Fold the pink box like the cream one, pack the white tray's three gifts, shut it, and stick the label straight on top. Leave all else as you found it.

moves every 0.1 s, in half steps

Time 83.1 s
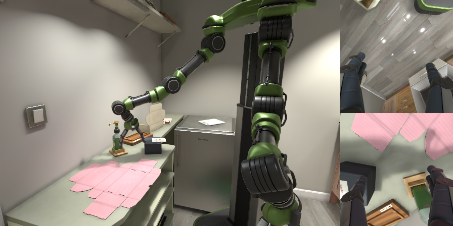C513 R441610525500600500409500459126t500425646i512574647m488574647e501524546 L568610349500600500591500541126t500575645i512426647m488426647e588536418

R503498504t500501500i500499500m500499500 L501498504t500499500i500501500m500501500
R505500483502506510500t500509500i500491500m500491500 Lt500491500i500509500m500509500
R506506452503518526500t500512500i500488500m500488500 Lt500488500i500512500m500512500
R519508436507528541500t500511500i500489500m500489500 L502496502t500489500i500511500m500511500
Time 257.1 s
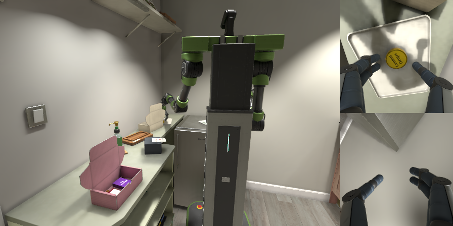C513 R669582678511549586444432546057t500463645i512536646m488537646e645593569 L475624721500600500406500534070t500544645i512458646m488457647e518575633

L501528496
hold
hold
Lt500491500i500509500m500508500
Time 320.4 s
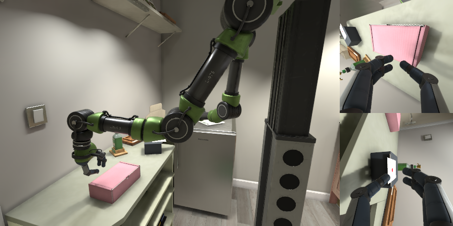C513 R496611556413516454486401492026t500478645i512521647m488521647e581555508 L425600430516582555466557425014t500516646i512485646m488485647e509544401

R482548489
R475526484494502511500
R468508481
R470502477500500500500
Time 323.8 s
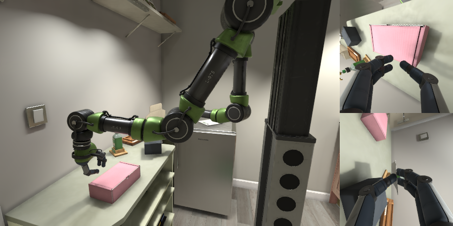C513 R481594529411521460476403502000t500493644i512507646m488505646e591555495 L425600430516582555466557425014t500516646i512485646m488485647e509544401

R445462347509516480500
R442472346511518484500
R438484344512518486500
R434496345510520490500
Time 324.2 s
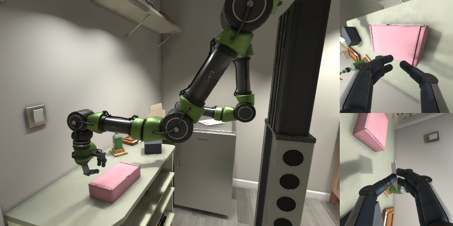C513 R471590503410533471465406499000t500493644i512507646m488505646e598555497 L425600430516582555466557425014t500516646i512485646m488485647e508544401

R430508346507520493500
R430520346503522495500
R431528348499522496500
R433534347495522497500
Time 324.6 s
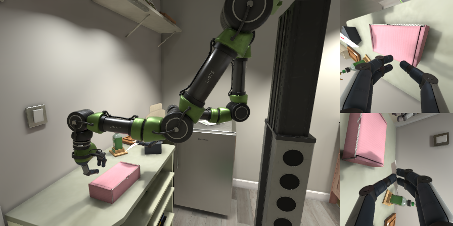C513 R460592481409537482462408501000t500493644i512507646m488505646e588556501 L425600430516582555466557425014t500516646i512485646m488485647e508544401

R433540349493524497500
R438544353491524495500
R449546371491522495500
R464544399491518495500
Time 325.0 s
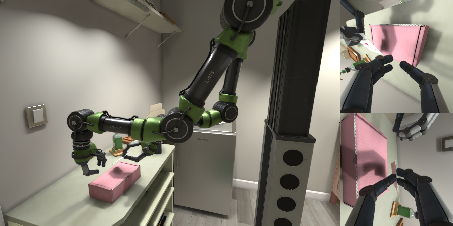C513 R447600453408539496461409511000t500493644i512507646m488505646e570554494 L425600430516582555466557425014t500516646i512485646m488485647e509544401

R481530438
hold
hold
hold
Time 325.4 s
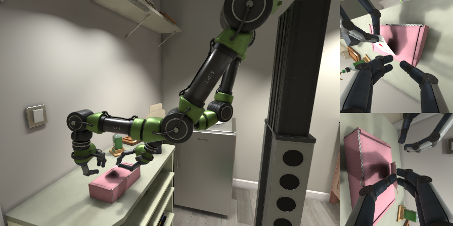C513 R444604445408540499460409515000t500493644i512507646m488505646e564553489 L425600430516582555466557425014t500516646i512485646m488485647e509544401

hold
hold
Rt500509496i500491496
L502498500
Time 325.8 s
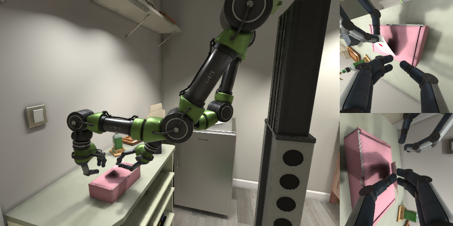C513 R444604445408540499460409515000t500493644i512507646m488505646e564553489 L425600430516582555466557425014t500516646i512485646m488485647e509544401

R503498504
R503498504
hold
hold
hold
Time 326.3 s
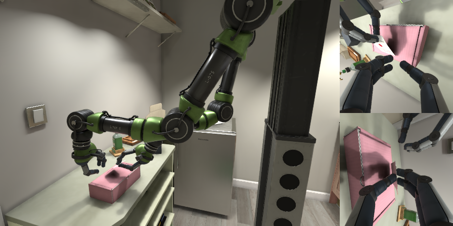C513 R444604446408540499460409515000t500493644i512506646m488505646e564553490 L425600430516582555466557425014t500516646i512485646m488485647e509544401

R502510502 L507506529
R502520502 L512516559
R502528502 L517522582
R505530503 L520524588
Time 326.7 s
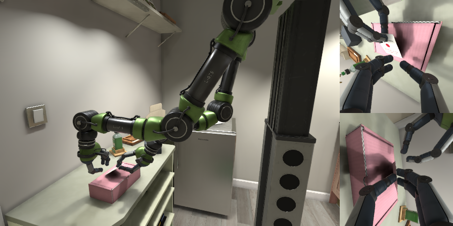C513 R444607446408540499460409515000t500493644i512506646m488505646e564553489 L427602437516582555466557425014t500516646i512485646m488485647e509544403

R505528503 L519524584
R505526503 L519528576
R504520501 L518532558
R504512499 L515534540
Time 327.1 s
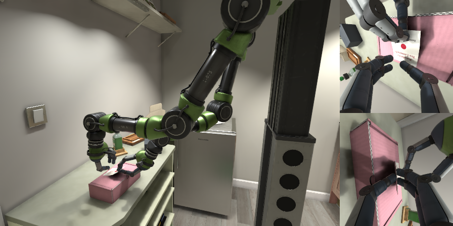C513 R445611446408540499460409515000t500493644i512506646m488505646e563552489 L429607450516582555466557425014t500516646i512485646m488485647e510544408

R504506499 L512532520
L508528509
L505526503
L502524502
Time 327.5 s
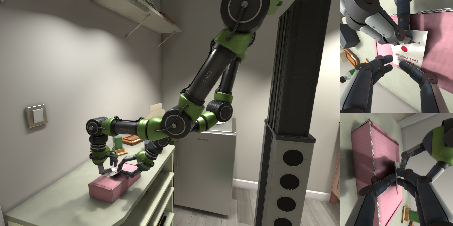C513 R445612446408540499460409515000t500493644i512506646m488505646e563552489 L431613453516582555466557425012t500514645i512485646m488485647e510544409

R502502502 L502518502
hold
Lt500506502
Lt500508503
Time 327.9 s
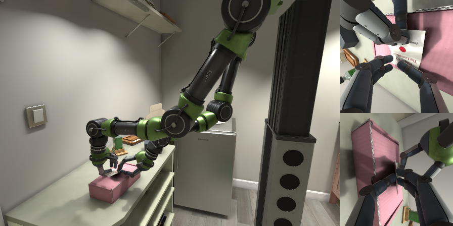C513 R445612446408540499460410515000t500493644i512507646m488505647e563552489 L430614453515582555466557425009t500511643i512485646m488485647e509543409

Lt500509504
Rt500508497m500490495 L505506503t500510504
R500500502500500500500 Lt500511504
Lt500512504
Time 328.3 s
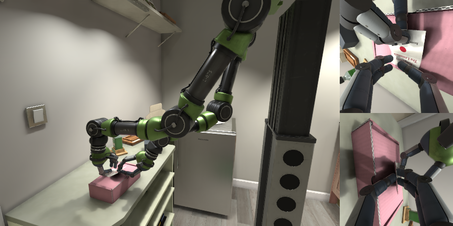C513 R445612446409541499460410515000t500493644i512507646m488505646e563552489 L430614453515582555466557425009t500511643i512485646m488485647e509543409

Lt500513505
Lt500514505
Lt500515505
Lt500516505
Lt500516505
L504510501t500517505
Rt500506497i500494497m500493496 Lt500518505
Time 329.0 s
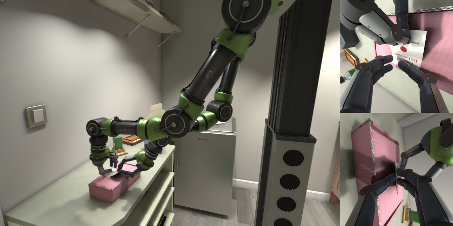C513 R445612446409541499460410515000t500493645i512506646m488505646e562552489 L430613453515582555466557425010t500512644i512485646m488485647e509543409

Rt500502499i500498499m500498499 Lt500519505
Rt500499500i500501500m500501500
Rt500497500i500502500m500502500 Lt500520505
Rt500496500i500503500m500503500 Lt500521505
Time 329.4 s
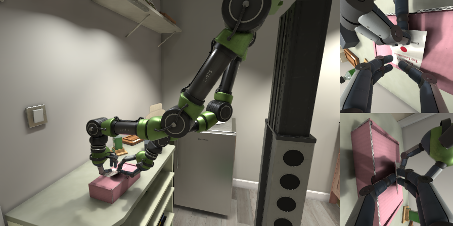C513 R445612446409541499460410515000t500493644i512508646m488507647e562552489 L430613453515582555466557425011t500513644i512485646m488485647e509543409

Rt500494500i500504500m500505500
Rt500491501i500506500m500507500 Lt500522505
Rt500489501m500506500 Lt500522505
Rt500488502 Lt500523505
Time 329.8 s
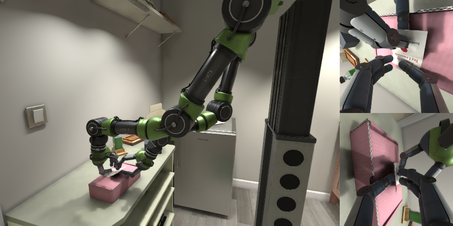C513 R444611446409540499460410515007t500489644i512513646m488513646e562552489 L431613453515582555466557425012t500513645i512485646m488485647e509543409

Rt500489502 Lt500523505
Rt500489502 Lt500523505
R508508501t500489502 Lt500524505
R510508500500500502500t500489503
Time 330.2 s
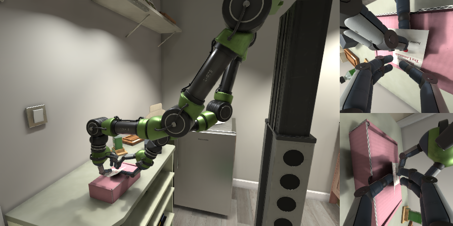C513 R444611446409540499460410515012t500485644i512515646m488515647e562552489 L431613453515582555466557425012t500514645i512485646m488485647e509543409

R514506500
R514506500t500490503 Lt500525505
hold
Lt500526505
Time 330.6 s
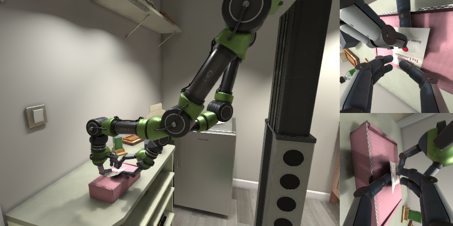C513 R445610446408540499460410516016t500481646i512515646m488515647e563552489 L431613453516582555466557425012t500514645i512485646m488485647e509543409

Rt500493501
Rt500494501 Lt500527505
hold
Rt500495500 Lt500527505
hold
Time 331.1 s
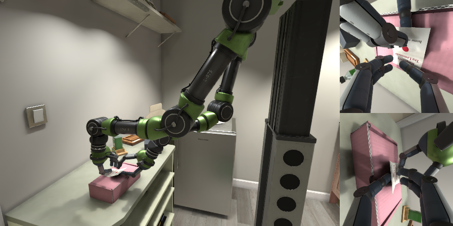C513 R445610446408540499461409516016t500481646i512515646m488515647e563553489 L431613453516582555466557425013t500515645i512485646m488485647e509543409

Rt500496500 Lt500528505
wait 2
Rt500496501 Lt500528505
hold
Lt500529505
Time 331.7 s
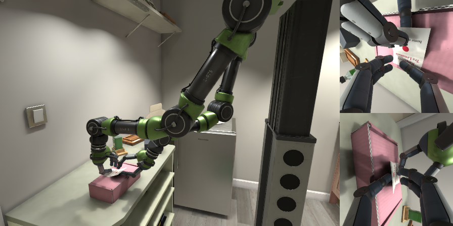C513 R446611446408540499461409516015t500482646i512515646m488515647e563553489 L431613453516582555466557425013t500515645i512485646m488485647e509543409

Rt500496501
hold
Lt500529504
Rt500497500
hold
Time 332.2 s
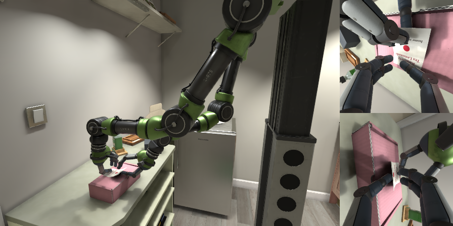C513 R446611446408540499461409516014t500483645i512515646m488515647e564553489 L431612453515582556466557425014t500516646i512485646m488485647e509543409

Rt500497501
hold
hold
R502504500t500495501i500502500m500502500
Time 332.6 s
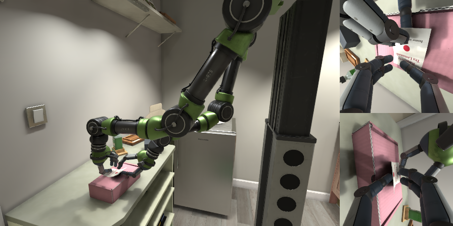C513 R446611446408540499461409516014t500483646i512515646m488515647e564553489 L431612453515582556466557425014t500516646i512485646m488485647e509543409

R508504499t500490501i500505501m500505500
R516502497
R526500497t500483500i500510500m500510500
R532498496t500484500m500508500
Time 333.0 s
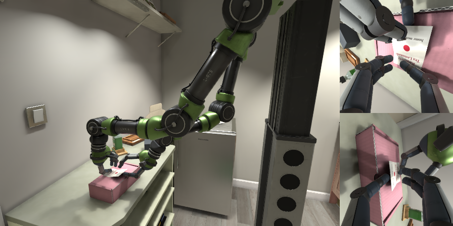C513 R449610445408540499461409515031t500474646i512522647m488522647e565553490 L431612453516582556466557425014t500516646i512485646m488485647e509543409

R538496495t500486500
R542494495t500490500
R532496494t500493500 Lt500529504
R516496497t500503500
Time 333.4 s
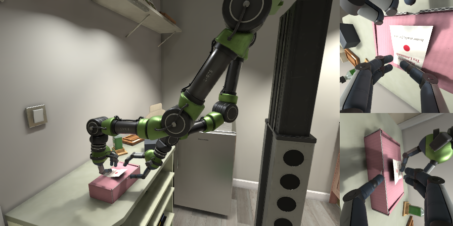C513 R455609444408540499460409515046t500463645i512526646m488526647e570554492 L431612453515582556466557425014t500516646i512485646m488485647e509543409

Rt500509500
Rt500509500
hold
hold
hold
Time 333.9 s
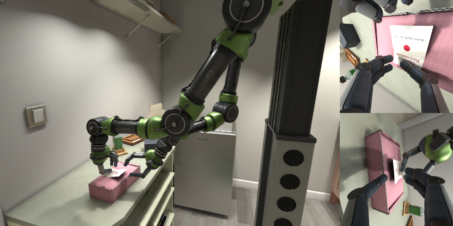C513 R455609444408540499461409515037t500472646i512526646m488526647e571554492 L431612453516582556466557425014t500516646i512485646m488485647e509543409

Rt500501500
R497502496
hold
hold
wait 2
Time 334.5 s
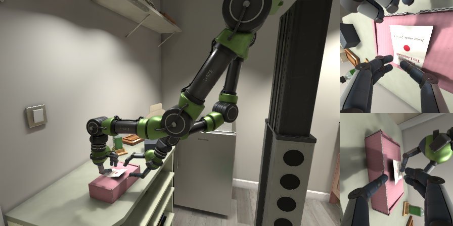C513 R455609444408540499461409515036t500473645i512526646m488526647e571554492 L431612453515582556466557425014t500516646i512485646m488485647e509543409

R512502534 L509502494t500528504
R525502571t500496500i500504500m500504500 L519488493
R538502601t500493500i500507500m500507500 L532492488
R543498606 L546504486t500522502
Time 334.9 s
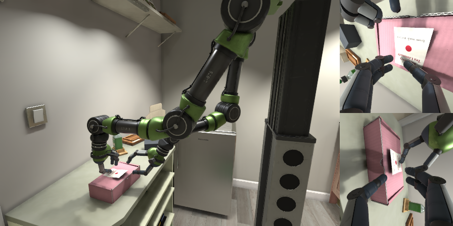C513 R458610453408540498460410515042t500470646i512529646m488529647e577555496 L432610453515582556466557425025t500526648i512485646m488485647e511545408

R545498608 L544524486500500498500t500515501
R542498602 L537536489t500511501
R529500574 L525538494t500509502
R515500540 Lt500508502
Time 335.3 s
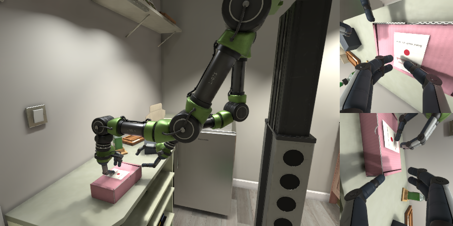C513 R465609470408540498460410515049t500466645i512533646m488533647e589555502 L436611451514582555465556425021t500523646i512485646m488485647e516547407

Lt500509503
L516524499t500511503
L522508498t500511504
L530492497
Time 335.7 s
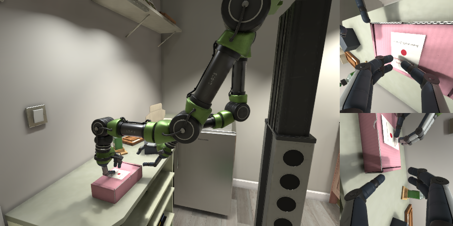C513 R465610472408540498460409515049t500466645i512533646m488533647e590555502 L436612450514582555465556425016t500518646i512485646m488485647e516547406

L543492492t500511504
L551502487
L544518486t500505501
L533530490t500503500
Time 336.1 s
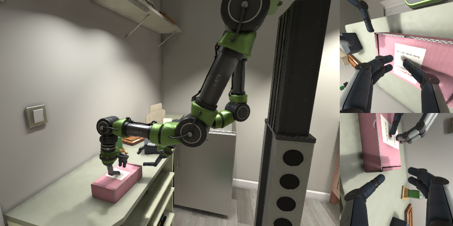C513 R466609472408540499461409515049t500466645i512533646m488533647e590556502 L443611449515582555466557425021t500523648i512485646m488485647e522550405

L519530495t500502500
Lt500504501
L510518500t500507502
L509512503
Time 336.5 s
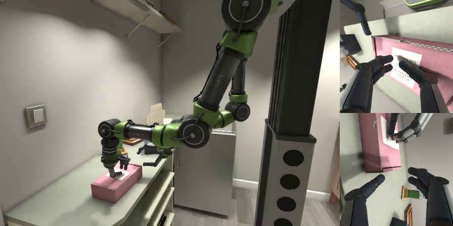C513 R465609472408540499460409515049t500466645i512533646m488533647e590555502 L444613448515582555466557425012t500514645i512485646m488485647e523550404

L501498504t500510503
L489482508t500511504
L466478516
L445482524t500509502
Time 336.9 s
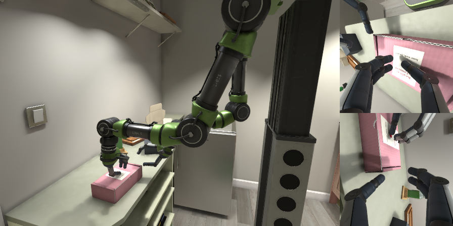C513 R465609472408540499461409515049t500466645i512533646m488533647e590556502 L442612449516582555466557425019t500521647i512485646m488485647e521549405

L441496525t500504501
L449510521t500498499
L464522514t500496499
L475530510t500497499
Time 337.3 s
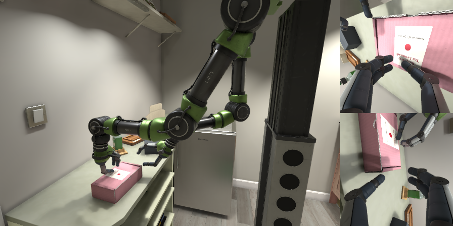C513 R465610472408540499460409515049t500466645i512533646m488533647e590555502 L433612453516582555467557425016t500518646i512485646m488485647e511544408

L487526506
hold
hold
Lt500510504
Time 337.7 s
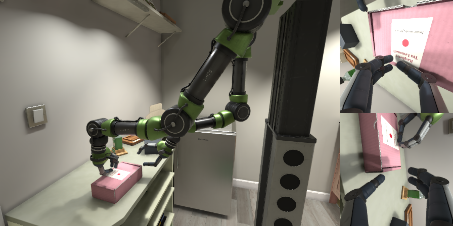C513 R466609472408540499461409515049t500466645i512533646m488533647e590555502 L431614453516582555467557425007t500509642i512485646m488485647e508543409

Lt500512505
Lt500514505
Lt500516506
Lt500517506
R500500500 Lt500519506
Lt500520506
L502496500t500521506
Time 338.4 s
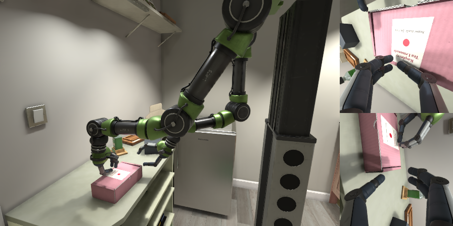C513 R466609472408540499461409515049t500466645i512533646m488533647e590555502 L431614454516582555466557425008t500510643i512485646m488485647e508543409

L501470496t500522506
L500450478t500531504i500492500m500492500
L501440447t500537500i500484500m500484500
L504442418t500531496i500484500m500483500
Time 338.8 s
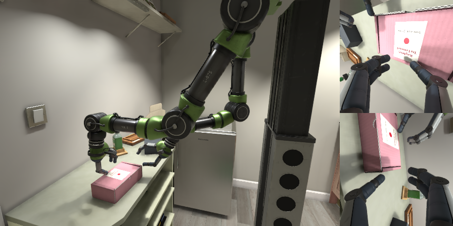C513 R465610472408540499460409515049t500466645i512533646m488533647e590556502 L430606449516582555467557425052t500545647i512475647m488475647e510544408

L506446395t500502498
L508452385t500487499
L507456381t500483500
L505464402i500499500
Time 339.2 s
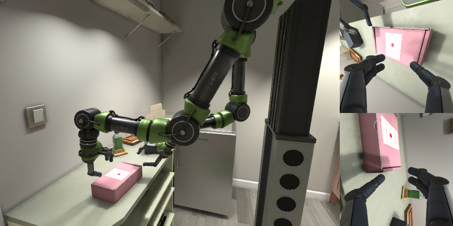C513 R465609472408540499460409515049t500466645i512533646m488533647e590555502 L431599432516582556467557425054t500539646i512468646m488467647e513547401

L504478440
L502490475t500498500
hold
hold
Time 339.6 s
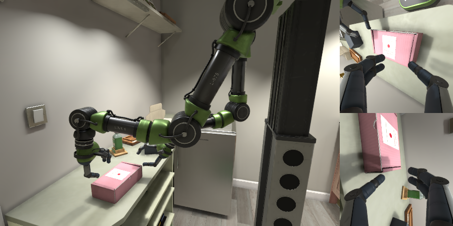C513 R465610472408540499460409515049t500466645i512533646m488533647e590555502 L431596424516582556467557425050t500534646i512468646m488467647e514547398

hold
hold
R524484508 L511506514t500496500i500504500m500505500
R545468514 L521512527t500488500i500512500m500513500
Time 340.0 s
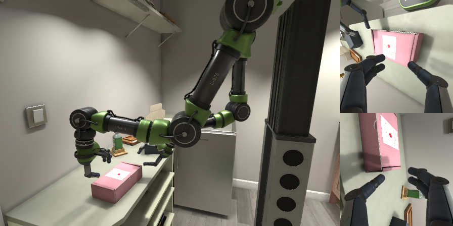C513 R467608472408540499460409515049t500466645i512533646m488533647e591555503 L431597425516582555467557425046t500532646i512469647m488469647e514547398

R563454521 L529516536t500488500i500512500
R569450522 L531516537t500488500i500512500m500513500
R569450522 L531516539t500496499i500502499m500504499
R565454521 L529516538t500488496i500509498m500510497
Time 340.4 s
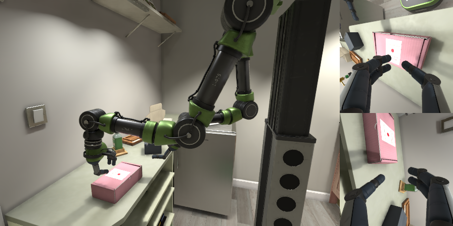C513 R478600476408540499460410515050t500466645i512533646m488533647e602554507 L436600432516582555466557425022t500520645i512481646m488482647e518549400

R545466514 L529518538t500498500i500502500m500502500
L529518536t500491497i500508498m500508498
L529518538t500501502i500500501m500500501
L531518537t500496499i500504499m500504499
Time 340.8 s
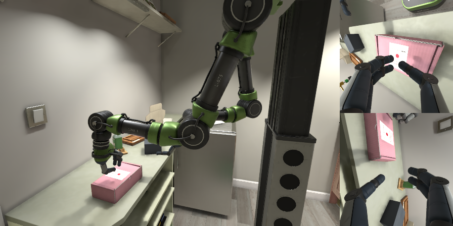C513 R482597477408540499460409515050t500466645i512533646m488533647e608552508 L441603438516582555467557425010t500514644i512486646m488487646e522550401

L531518537t500489496i500509497m500509497
L529518536t500502501i500499501m500498501
L527526538
L527534538
